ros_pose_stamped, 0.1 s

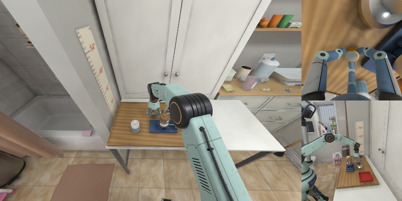R 568 284 898, 1 0 -100, -98 -18 -1, 32, tips 0 -24 146, 21 12 146, -21 12 146. Base. Camera 54 223 1533, 72 12 -69, 16 -99 0
pose: {position: {x: 0.5684, y: 0.2842, z: 0.8984}, orientation: {x: -0.767, y: 0.642, z: -0.004, w: 0.003}}
gripper: {position: 0.0322}
thumb: {thumb_x: 0.0000, thumb_y: -0.0236, thumb_z: 0.1458}
index: {index_x: 0.0210, index_y: 0.0120, index_z: 0.1457}
middle: {middle_x: -0.0211, middle_y: 0.0123, middle_z: 0.1457}
base: {forward: 0.0000, left: 0.0000, turn_left: 0.000}

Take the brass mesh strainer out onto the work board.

pose: {position: {x: 0.5685, y: 0.2832, z: 0.8864}, orientation: {x: -0.767, y: 0.642, z: -0.004, w: 0.003}}
gripper: {position: 0.0173}
thumb: {thumb_x: 0.0000, thumb_y: -0.0141, thumb_z: 0.1423}
index: {index_x: 0.0081, index_y: 0.0052, index_z: 0.1404}
middle: {middle_x: -0.0093, middle_y: 0.0052, middle_z: 0.1407}
